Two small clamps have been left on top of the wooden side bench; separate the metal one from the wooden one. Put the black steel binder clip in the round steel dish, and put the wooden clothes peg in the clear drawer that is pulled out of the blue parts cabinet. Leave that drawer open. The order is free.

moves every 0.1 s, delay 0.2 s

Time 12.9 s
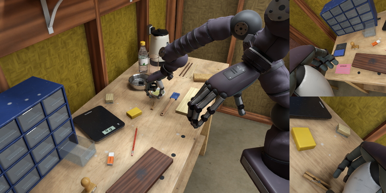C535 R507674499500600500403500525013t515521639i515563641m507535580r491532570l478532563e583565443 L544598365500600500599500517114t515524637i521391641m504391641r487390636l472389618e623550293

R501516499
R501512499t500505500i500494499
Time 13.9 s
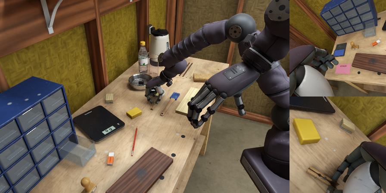C535 R507682500500600500403500525002t515528639i515555641m507535580r491532570l478532563e580568446 L544598365500600500599500517114t515524637i521391641m504391641r487390636l472389618e623550293

Rt501503499i501495498m500500496r500500497l500500497
Rt501506498i501493497r500500496
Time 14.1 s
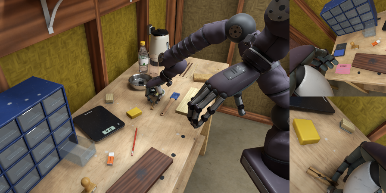C535 R507682500500600500403499525000t515529640i515554641m507535580r491532570l478532563e580568446 L544598365500600500599500517114t515524637i521391641m504391641r487390636l472389618e623550293

Rm500500496r500500496l500500497
Rt500506499i500494498m500500496r500501496l500501497e503500504
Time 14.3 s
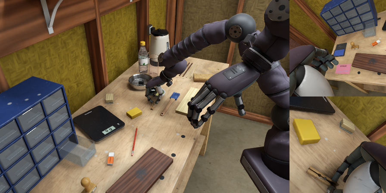C535 R507682500500600500403500525001t515529640i515553641m507535579r491532570l478532562e580568446 L544598365500600500599500517114t515524637i521391641m504391641r487390636l472389618e623550293

Re508500508
Re511500512
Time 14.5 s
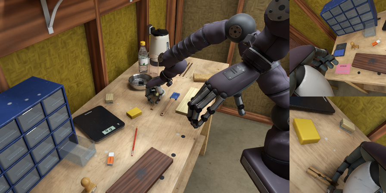C535 R507682500500600500403500525000t515529639i515553641m507535576r491532567l478532560e580568446 L544598365500600500599500517114t515524637i521391641m504391641r487390636l472389618e623550293

Rm500501498r500501498l499501498e512500512
Re511500512
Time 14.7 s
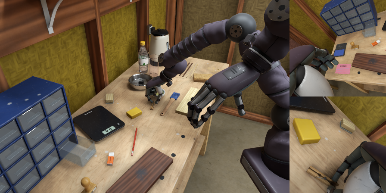C535 R507682500500600500403500525000t515529639i515553640m507535573r491533564l478533558e581568447 L544598365500600500599500517114t515524637i521391641m504391641r487390636l472389618e623550293

Re511500511
Re510500510
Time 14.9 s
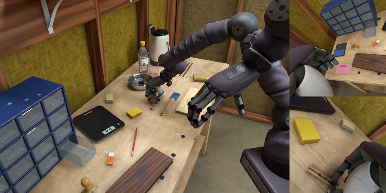C535 R507682500500600500403500525000t515529640i515553641m507535572r491533563l478533557e583568449 L544598365500600500599500517114t515524637i521391641m504391641r487390636l472389618e623550293

R502497499
R502490497501498500500
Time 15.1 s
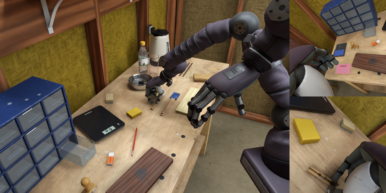C535 R507682500500600500403500525000t515529640i515553640m507536571r491534562l477533556e585568451 L544598365500600500599500517114t515524637i521391641m504391641r487390636l472389618e623550293

R499478493502496500500
R493462486505493500500
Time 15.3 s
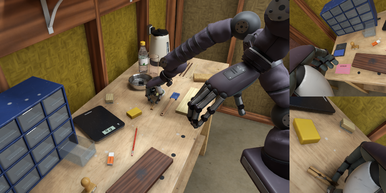C535 R507682500500600500403500525000t515529640i515553641m507536571r491534562l477533556e586567452 L544598365500600500599500517114t515524637i521391641m504391641r487390636l472389618e623550293

R485453478507492500500
R476452469508490500500
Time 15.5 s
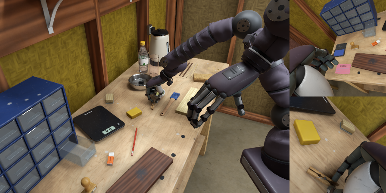C535 R507679499500600501403500523000t515529640i515553641m507536571r491534562l477533556e588566451 L544598365500600500599500517114t515524637i521391641m504391641r487390636l472389618e623550293

R469460460508489500500
R464471453508489501500
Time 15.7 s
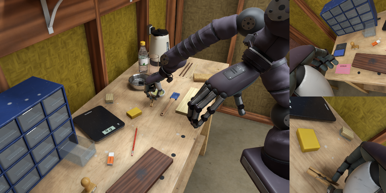C535 R505672496500600505402499518000t515529640i515553641m507536571r491534562l477533556e590563447 L544598365500600500599500517114t515524637i521391641m504391641r487390636l472389618e623550293

R461481449508490501500
R459487447508491502500
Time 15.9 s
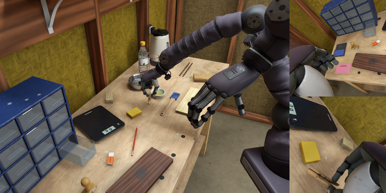C535 R500665491499600509401498512000t515529640i515553641m507536571r491534562l477533556e591560443 L544598365500600500599500517114t515524637i521391641m504391641r487390636l472389618e623550293

R458490446508491502500
R458490446507490502500
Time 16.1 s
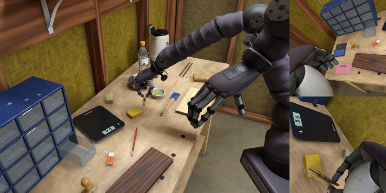C535 R493661483498599514400497506000t515529640i515553641m507536571r491534562l477533556e589559438 L544598365500600500599500517114t515524637i521391641m504391641r487390636l472389618e623550293

R458491446507490502500
R459491447507490503500
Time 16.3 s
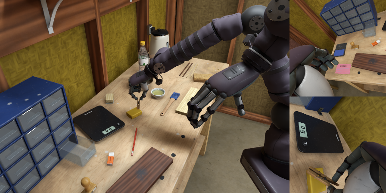C535 R486659474497598518400496501000t515529640i515553641m507536571r491534562l477533556e586559433 L544598365500600500599500517114t515524637i521391641m504391641r487390636l472389618e623550293

R459492446507490503500
R459491447507491504500
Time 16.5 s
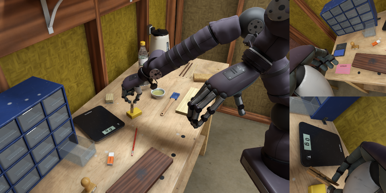C535 R478658465495597522400496494000t515529640i515553641m507536571r491534562l477533556e582559427 L544598365500600500599500517114t515524637i521391641m504391641r487390636l472389618e623550293

R459491447507491504500
R459492447507491504500
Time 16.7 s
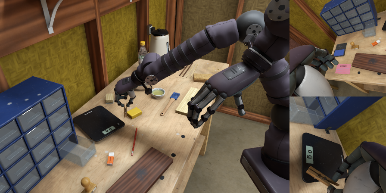C535 R471657456492596525401494488000t515529640i515553641m507536571r491534562l477533556e578560421 L544598365500600500599500517114t515524637i521391641m504391641r487390636l472389618e623550293

R459492446507490503500
R459492447506490503500
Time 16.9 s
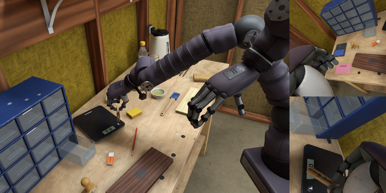C535 R465656450489595528401493484000t515529640i515553641m507536571r491534562l477533556e574562415 L544598365500600500599500517114t515524637i521391641m504391641r487390636l472389618e623550293

R459492447506490504500e480517476
R460493448506491505500t499506499e480518480
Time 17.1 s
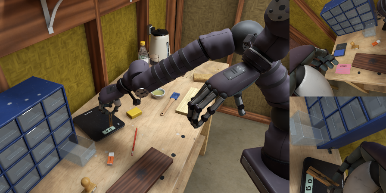C535 R456654439485594532403492477000t515529640i515553641m507536571r491534562l477533556e570565409 L544598365500600500599500517114t515524637i521391641m504391641r487390636l472389618e623550293

R460496448506491505500e480521482
R461502450506491505500
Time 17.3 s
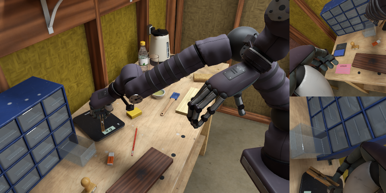C535 R449653430482592534405492471000t515529640i515553641m507536571r491534562l477533556e567567405 L544598365500600500599500517114t515524637i521391641m504391641r487390636l472389618e623550293

R464507456505491504500
R472510465504493504500
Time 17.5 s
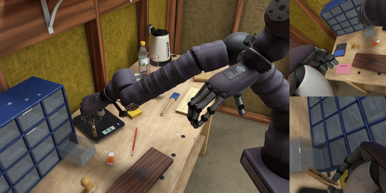C535 R442652421477590536406490466000t514529640i515553641m507536571r491534562l477533556e564570402 L544598365500600500599500517114t515524637i521391641m504391641r487390636l472389618e623550293

R481509477503495503500
R491506488
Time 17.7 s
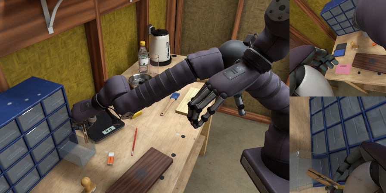C535 R435653413473589538409489461000t514529640i515553641m507536571r491534562l477533556e560575399 L544598364500600500599500517114t515524637i521391641m504391641r487390636l472389618e623550293

hold
hold
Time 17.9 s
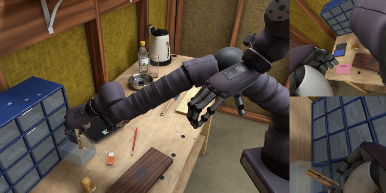C535 R430655409471587539410489458000t514529640i515553641m507536571r491534562l477533556e557579396 L544598364500600500599500517114t515524637i521391641m504391641r487390636l472389618e623550293

hold
hold
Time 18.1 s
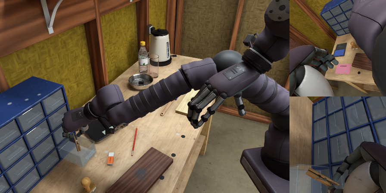C535 R429655408470587539411489457000t514529640i515553641m507536571r491534562l477533556e556580395 L544598364500600500599500517114t515524637i521391641m504391641r487390636l472389618e623550293

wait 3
R504501509496499499500
R506504515493499499500
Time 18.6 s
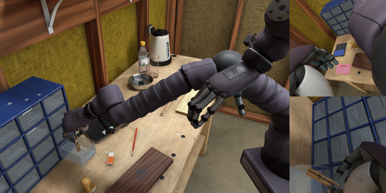C535 R429655408470587539411488457000t514529640i515553641m507536571r491534562l477533556e556580395 L544598364500600500599500517114t515524637i521391641m504391641r487390636l472389618e623550293

R506513516
R503523506
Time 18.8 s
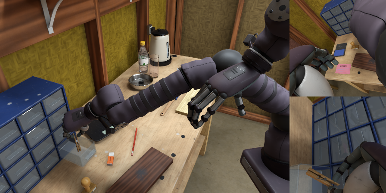C535 R430656409470588537411488456000t514529640i515553641m507536571r491534562l477533556e556579396 L544598364500600500599500517114t515524637i521391641m504391641r487390636l472389618e623550293

R499530498
R497532495
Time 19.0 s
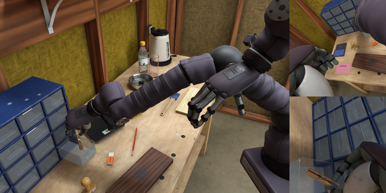C535 R431658412470589534411487457000t514529640i515553641m507536571r491534562l477533556e556579401 L544598365500600500599500517114t515524637i521391641m504391641r487390636l472389618e623550293

R498527495
R499520496
